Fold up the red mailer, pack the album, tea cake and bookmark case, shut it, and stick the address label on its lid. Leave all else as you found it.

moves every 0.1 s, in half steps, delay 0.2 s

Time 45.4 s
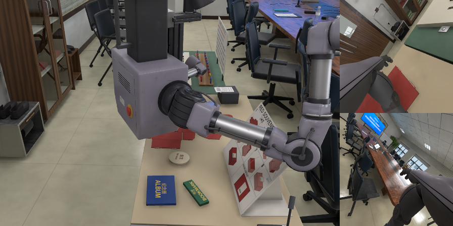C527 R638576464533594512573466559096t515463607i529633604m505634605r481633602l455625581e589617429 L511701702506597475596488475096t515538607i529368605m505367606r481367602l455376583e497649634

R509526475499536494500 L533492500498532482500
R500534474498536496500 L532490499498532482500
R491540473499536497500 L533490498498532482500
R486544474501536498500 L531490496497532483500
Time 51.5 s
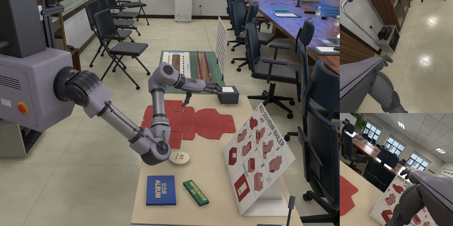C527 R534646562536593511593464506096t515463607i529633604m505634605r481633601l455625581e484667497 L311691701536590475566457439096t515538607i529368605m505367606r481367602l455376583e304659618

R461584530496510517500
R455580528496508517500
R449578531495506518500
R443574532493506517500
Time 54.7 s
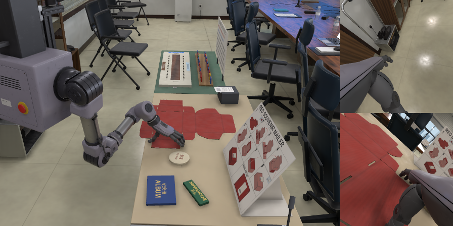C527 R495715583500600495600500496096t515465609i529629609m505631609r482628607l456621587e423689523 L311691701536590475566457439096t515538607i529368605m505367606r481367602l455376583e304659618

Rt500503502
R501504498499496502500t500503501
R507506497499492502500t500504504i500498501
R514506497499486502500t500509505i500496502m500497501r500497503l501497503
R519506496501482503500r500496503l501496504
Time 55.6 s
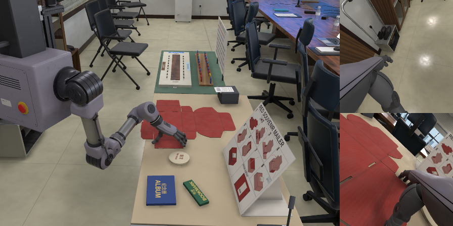C527 R499714582501600495600499508096t515469611i528624612m505625613r482620613l458613595e427690520 L311691701536590475566457439096t515538607i529368605m505367606r481367602l455376583e304659618

R537508502499470502500i500495503
R537508505499470502500i500495503r500498501
R538508508499470502500i500495503
R538508511499470502500t498505503i500495503
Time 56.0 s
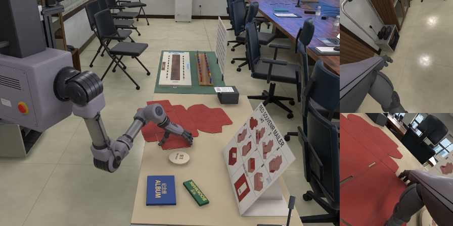C527 R507714583502600495596499528096t515469612i528624612m505625613r482620613l458613595e437690515 L311691701536590475566457439096t515538607i529368605m505367606r481367602l455376583e304659618

R538508515499468502500i500495503
R537508517499470502500i500495503
R537508520499470502500i500494503
R539508521501470503500i500494503
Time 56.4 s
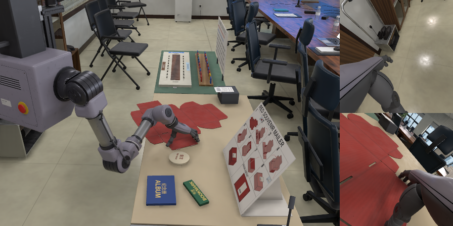C527 R515714585503600495588499547096t515469612i528624612m505625613r483620614l458613595e447688512 L311691701536590475566457439096t515538607i529368605m505367606r481367602l455376583e304659618

R537508524501470503500t500505503i500495503
R536508526499470502500i500495503
R534508529499470502500i500495503
R532508531499470502500
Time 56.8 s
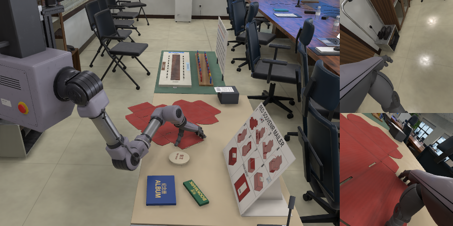C527 R523714590504600496577499564096t514469612i528624613m505625613r483620614l458613595e456685512 L311691701536590475566457439096t515538607i529368605m505367606r481367602l455376583e304659618

R531508532499470502500
R532508535499470502500i500495503r500498501
R530508539499470502500i500495503
R526508541499468502500t499505503
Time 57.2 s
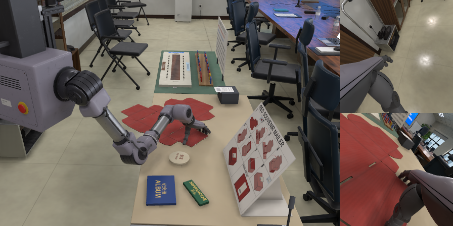C527 R531714596505600497562499579096t515469612i528624613m505625613r483619614l458613595e464681516 L311691701536590475566457439096t515538607i529368605m505367606r481367602l455376583e304659618

R523508541499470502500
R522510543499470502500
R519510541497474501500i500495502
R511508534497478501500i500495502
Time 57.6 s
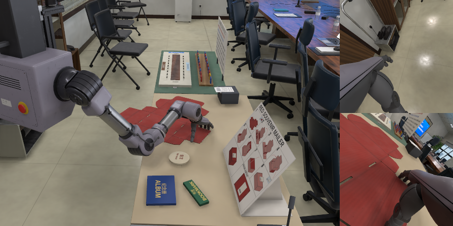C527 R537714605505600498544499590096t514469612i528624613m505625613r483619614l458613595e470675525 L311691701536590475566457439096t515538607i529368605m505367606r481367602l455376583e305659618

R505508525499484502500i500495502
R503508517499488502500i500495503
R501508510i500495503
R499508504498496499500i500495503
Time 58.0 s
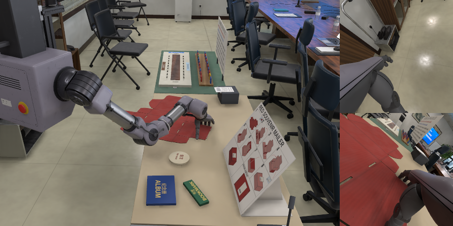C527 R540714612505600499530499595096t514469612i528623613m505625613r483619614l458613595e474669533 L311691701536590475566457439096t515538607i529368605m505367606r481367602l455376583e305659618

Ri500495502
Rt500505503i500496502
R498500499500500500500
hold
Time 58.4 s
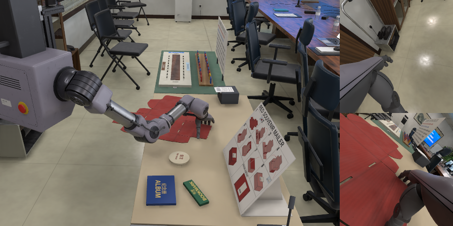C527 R541714613506600499527499596096t514469612i528623613m505624613r483619614l458613595e474668535 L311691701536590475566457439096t515538607i529368605m505367606r481367602l455376583e304659618

hold
Rt501504502i500496502m500499500
R500500500500500500500i500496502
Ri500496502
Rt501506504i500497502
hold
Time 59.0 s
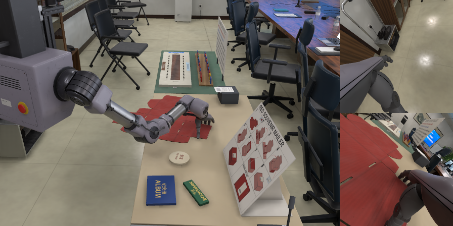C527 R541714613506600500528499596096t514470612i528622613m505623613r483618614l458613595e474668535 L311691701536590475566457439096t515538607i529368605m505367606r481367602l455376583e304659618

hold
Rt500503502i500498501m500501500r500501499l500502498 L506504499501510498500
Rt500497498i501503497m500505496r499508494l498507493 L514510500502524497500
R499490502497498501500t501492495i501508493m500509493r499510492l498510490 L520516499503534495500
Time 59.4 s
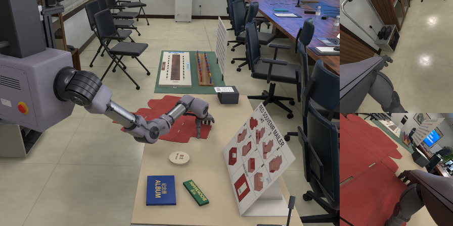C527 R541714613506600500528499596096t515471613i528623613m505623613r483618615l458613595e474668535 L311691701536590475566457438096t515538607i529368605m505367606r481367602l455376583e304659618

R499472502t501491494i501509492m500509493r499513489l498508491 L521516497504536493500
R500452500r499508493l499506492 L521514497504536493500
R499444497t500497497m500502498r499505495 L518514498506536494500
R476460508499492504500 L519516496506536494500
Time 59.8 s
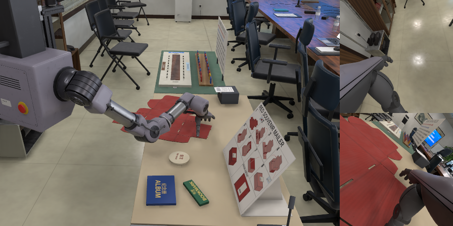C527 R541710614506600499527500596096t515464609i529631606m505632606r481630604l456623585e475667535 L315694700533589469547456424096t515538607i529368605m505367606r481367602l455376583e304661617

R441486524498480506500 L519516496507536493500
R413506534498472506500l500500501 L518514498507534493500
R404510533500470507500 L516512498509534494500
R404508530499470509500 L519514496511534495500
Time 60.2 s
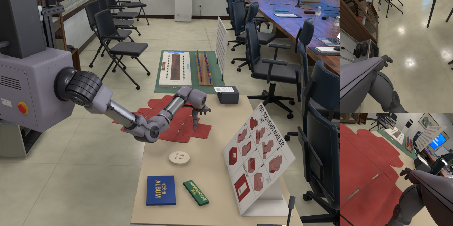C527 R533704616503600498518501598096t515462607i529632604m505633605r481633601l455625581e474667536 L319697699528589465524458412096t515538607i529368605m505367606r481367602l455376583e303662615

R406504527499468509500 L520514494511534495500
R403502525502468508500l500500499 L521514497511534495500
R402500522504468508500 L518512498512534493500
R401496519504466508500 L519514496513534494500
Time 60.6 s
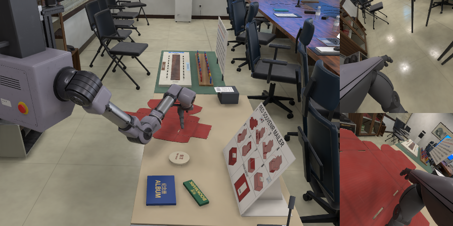C527 R513705622499600498495502600096t515462607i529632604m505633605r481633601l455625582e467671539 L323700698522591465499464407096t515538607i529368605m505367606r481367602l455376583e301664613

R404494516503466507500l500501500 L518512495513534494500
R405490514504466508500 L520512494515534495500
R407488511506466506500 L519510496515532495500
R406486508507466507500 L519510496516532494500
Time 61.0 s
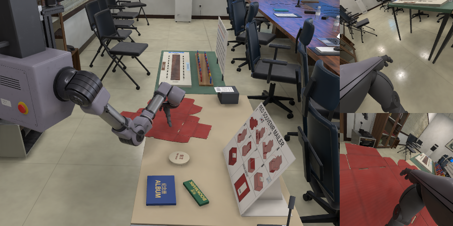C527 R492704626495600501471498596096t515462607i529632604m505633605r481633601l455625581e458675541 L327703698517593469474473407096t515538607i529368605m505367606r481367602l455376583e300665611

R407484503507466507500 L519510496518532495500
R411482501508466505500 L518510498519532496500
R413480501511466505500 L521510497519532496500
R417478498511468505500 L519508496519530496500
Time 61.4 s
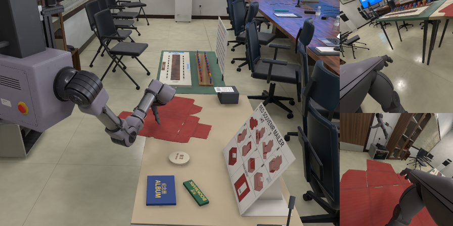C527 R472701628490599504449491585096t515462607i529632604m505633605r481633601l455625581e449677544 L331705697513596477452486413096t515538607i529368605m505367606r481367602l455376583e298666609

R420476495511468505500 L519508496519528496500
R422474494513468506500 L518508498520528494500
R424474491513468506500 L520508499522530495500
R442480493509476504500 L519506496525528495500
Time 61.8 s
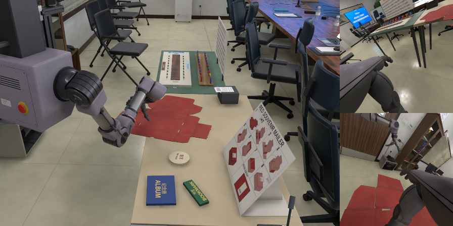C527 R455696628486599510431483570096t515462607i529632604m505633605r481633601l455625581e439679545 L335707697512599488434499425096t515538607i529368605m505367606r481367602l455376583e297668607

R473492497 L519504496525526495500
L519504496525526495500
L520504499527526496500
L520502499527524496500
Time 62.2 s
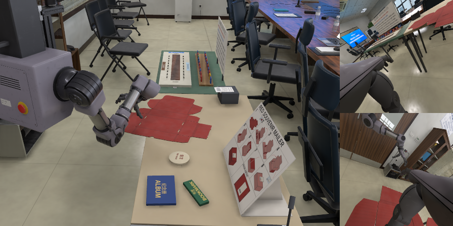C527 R445693627483598513422478559096t515462607i529632604m505633605r481633601l455625581e432679547 L339708697514599503420513441096t515538607i529368605m505367606r481367602l455376583e295669604

L518502498528524497500
L518502498528522497500
L517500499528522497500
L517500499531520496500
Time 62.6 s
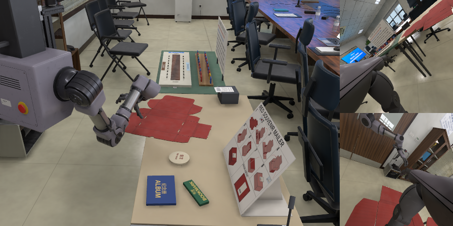C527 R445693627482598513422478559096t515462607i529632604m505633605r481633601l455625581e433679547 L343708697519596520412525461096t515538607i529368605m505367606r481367602l455376583e294670602

L517498499531518496500
L516498498533518498500
L516496498533516498500
L512496500525512498500
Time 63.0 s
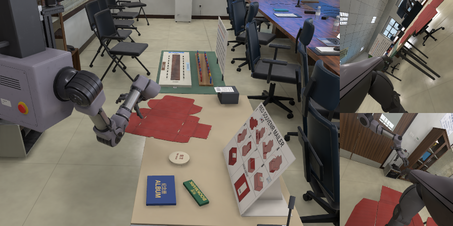C527 R445693627482598513422478559096t515462607i529632604m505633605r481633601l455625581e433679547 L347708698525589537408534480096t515538607i529368605m505367606r481367602l455376583e292671599

hold
hold
R500498500 L500500500
B502499495
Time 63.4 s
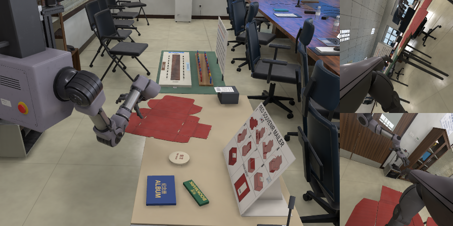C527 R445693627482598513422478559096t515462607i529632604m505633605r481633601l455625581e433679547 L349707698529583548407537492096t515538607i529368605m505367606r481367602l455376583e291671598

B505495482
B510489465
B515483449
B519480438
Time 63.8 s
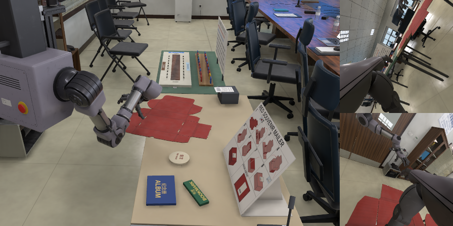C527 R449693625482597514424478562096t515462607i529632604m505633605r481633601l455625581e434679546 L356707699530583547407537495096t515538607i529368605m505367606r481367602l455376583e293671599

B520478431
B519479433
B518481438
B515485450
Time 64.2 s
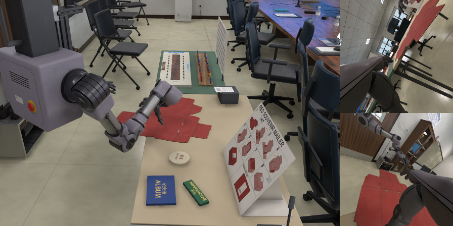C527 R479692611486598517437478574096t515462607i529632604m505633605r481633601l455625581e448679537 L401707702538583541408537511096t515538607i529368605m505367606r481367602l455376583e318671614

B510489466
R494502501 B505495483
hold
hold
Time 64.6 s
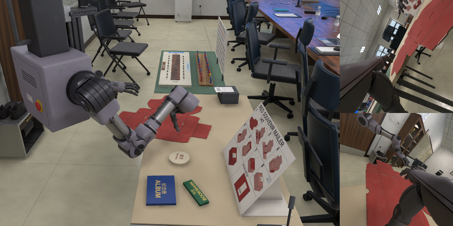C527 R499692598488597519447478582096t515462607i529632604m505633605r481633601l455625581e459679527 L433707698543583536410537523096t515538607i529368605m505367606r481367602l455376583e342671623

hold
hold
hold
hold
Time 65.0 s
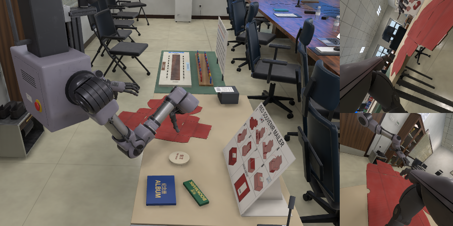C527 R498693598488598518447478582096t515462607i529632604m505633605r481633601l455625581e459679527 L431707698543583535410537523096t515538607i529368605m505367606r481367602l455376583e343671623

hold
Lt502499501
Lt526481510i500497498m500497500
Lt557445507i501494497m500494501r500497500
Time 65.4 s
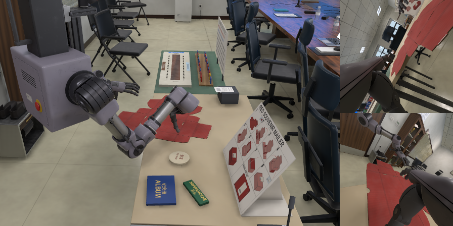C527 R498693598488598518447478582096t515462607i529632604m505633605r481633601l455625581e459679527 L432707698543583535410537523096t515538607i529368605m505367606r481367602l455376583e343671623

Lt562408487i501494496m500485499r500495500l500501500
Lt526390464i501493495m500482494r499491497l500502502
Lt485410461i501495496m500490497r499492496l500501500
Lt475452478m500499501l500499499
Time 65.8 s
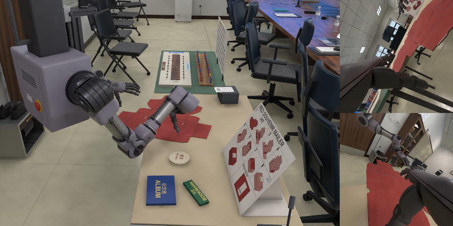C527 R498693598488598518447478582096t515462607i529632604m505633605r481633601l455625581e459679527 L432707698543583535410537523094t583467607i530361601m505354605r481362601l455377584e343671623

Lm500500501
Lt489494498
Rt502501501 Ll500499498
Rt522516509i500503499m500503501 Lt495497499
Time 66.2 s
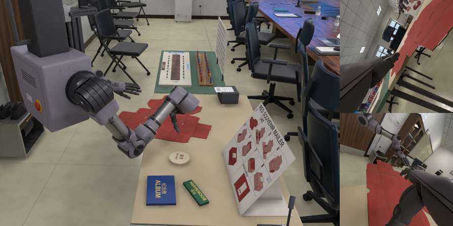C527 R498693598488598518447478582096t515462607i529632604m505633605r481633601l455625581e459679527 L432707698543583535410537523032t562400576i530357597m505347603r480355597l456377585e343671623

Rt555551508i501506497m500506502r500501501
Rt563588490i501506496m500515498r499507499l500499502 Ll500499499
Rt532609466i501506495m500516496r499509498l501498503
Rt492591460i501505496m500510496 Lt501500500
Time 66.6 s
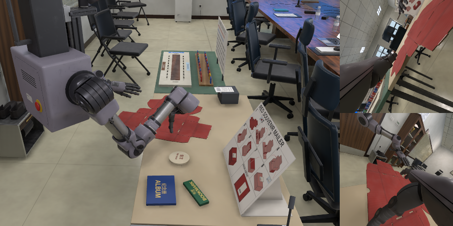C527 R498693598488598518447478582096t557493617i530637602m505639606r481635602l455625581e459679527 L432707698543583535410537523029t556396574i530357597m505347602r480355597l456379587e343671623

Rt474553475m500501501l500499500 Ll500499498
Rt481520492i500501499m500501500r500502498 Lt499500500
Rt489507498
R500512500t492504499l500501499 L501514503503500499500l500499499
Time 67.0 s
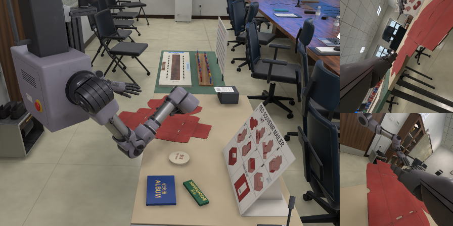C527 R498693598488598518447478582034t565599576i530643597m505652603r480643599l456622586e459679527 L432707698543583535410537523029t557396574i530357597m505347602r480355597l456378586e343671623

R499540502 L501550513508504498500l500498498
R498566503 L501584520515506495500
R497574505l500502498 L500596522516506494500l500498498
R497576505 L504594519515506495500
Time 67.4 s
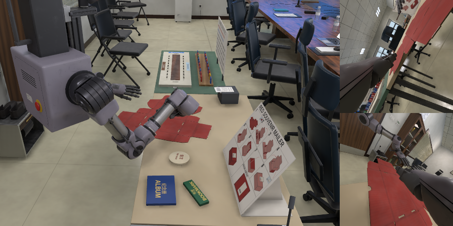C527 R498698598488598518447478582030t556604575i530643597m505654602r480645597l456622585e458680526 L432713700544581538411537526029t555396574i530357597m505347602r480355597l456378585e345672623

R497572505 L515580510511504498500
R498570503 L530564498
R499564502 L544536488503500499500
R501556498 L554512483
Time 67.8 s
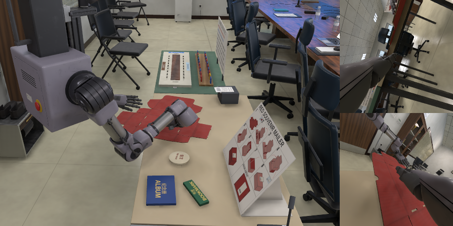C527 R497714600488598518447478582030t555604575i530643597m505654602r480645597l456623585e456681524 L434732703549576544413537533029t555396574i530357597m505347602r480355597l455377584e356672625

R503544495503500499500 L557502482
R505532492 L548500486
R505534489 L527498491
R505534489m500496505
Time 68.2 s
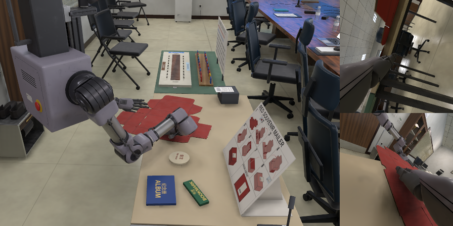C527 R497724599487597520447476581032t555604575i530645595m505656599r480646596l456623585e456682523 L445735700549575544413537533029t555396574i530357597m505347602r480355597l455377584e365673624

R503528488m500494508r500497504
R502522489m500492510r501494508l500499501
Ri499492510m500490511r501493509l500499501
Ri499491511m500489513r501493509l500499501
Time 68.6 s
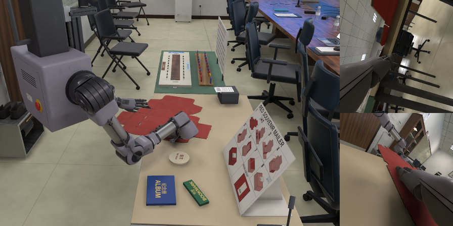C527 R498726599486596524447473580036t555604575i531649590m505660593r479650591l455624584e458683520 L447734699549575544413537533029t555396574i530357597m505347602r480356597l455377584e368673623

Ri499492509m500491510r501494508l500499501
Rm500491511r501493509l500499500
Ri499492509m500490511r501491510l500500499 L499504494
Rm500490512r501490511l500500499 L498504492
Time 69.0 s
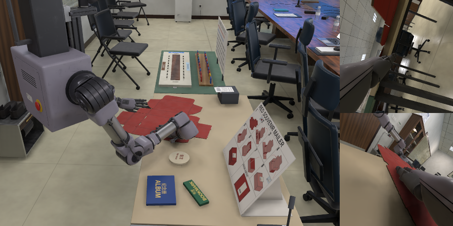C527 R498726600486596525447472580034t555604575i531647591m505658595r479649593l456622586e458683520 L447734699549575544413537533029t555396574i530357597m505347602r480356597l455377584e368673623

Ri499492510m500489513
Ri499491511m500489513r501490511l500500498
Rm500488513r501489511l500501497
Ri499490512m500488514r501489512l500502496 L502498497
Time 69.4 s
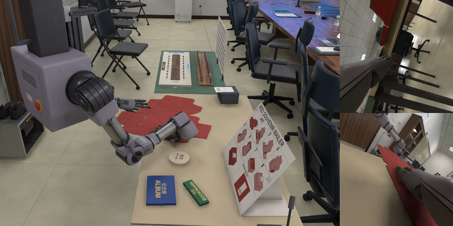C527 R498726600486596525446471579034t555604575i531647592m505658596r480647594l456621586e458683520 L447735699549575544413537533029t555396574i530357597m505347602r480355597l455377584e367674623

R503524485i499489513m500487514l499502495 L502482497
R503526485i498488513m500487515l499503494 L501460496
Ri499489512m500485516r501488512l500502497 L501446496
Ri499488512m500484517r501488513l500501498 L503442495
Ri498488513m500484517r501488512 L523454491498504499500
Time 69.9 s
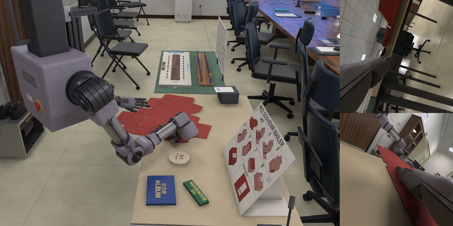C527 R498726600486596526447471579033t555604575i531646594m505657597r480647595l456622585e458683520 L447731699549575544413537533029t555396574i530357597m505347602r480356598l455377584e365674622

Ri498487513m500483517r501488512l500501499 L545470482499508497500
Ri498486514m500484516 L566482476499510497500r500498498
R501530484i498487513r501489511 L571490472499510497500r500497497
Ri498487513m500484515l500502498 L570488470497510498500m500499498
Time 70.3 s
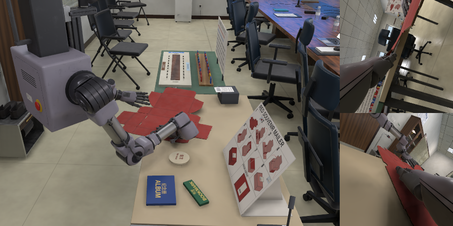C527 R498725600485595527447469579031t555604575i530644596m505655600r480645597l456621586e458683519 L451721698550575543414537535029t555396574i530357597m505347603r480357599l455377584e365675621

L565486466492510497500m500498497r500497497
Ri498487512m500483515 L559482462488510500500t499499500m500497496r500499499
Rm500482516 L553478456486512503500t501500500r500501501
L549476444482512505500
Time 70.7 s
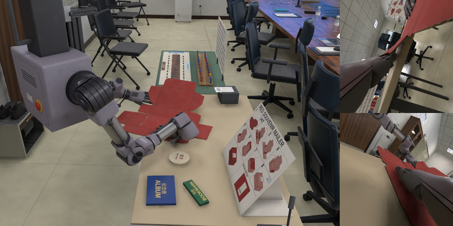C527 R498725600485595527447469579030t555604575i530644597m505654601r480644598l456623585e458683519 L465718693554575538417539540028t555396574i530357597m505349604r480354596l455377584e375674621

Rr501490509 L544480433476512508500i500499498m500498498
L536482423475512510500t501500500i500499498m500500501
Rr501491508 L528484418475512512500
L514496416477514513500t502501500
